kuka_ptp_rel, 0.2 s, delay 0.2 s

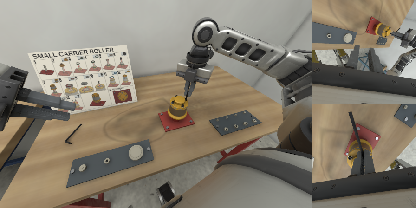R joints 78 72 -63 121 95 -106 109, 355 -307 155, -1 0 -100, -87 -49 1, 5. L joints 98 60 -80 123 122 -61 -118, 353 78 240, 1 -71 -71, 0 -71 71, 23. Torso joints 365. Base. Camera 113 -37 422, 64 -32 -70, -45 -89 0

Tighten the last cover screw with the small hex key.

R: PTP_REL {A1 -0.02, A2 -0.08, A3 0.05, A4 0.09, A5 0.02, A6 -0.09, A7 2.82}
R: GRIP(5.6)
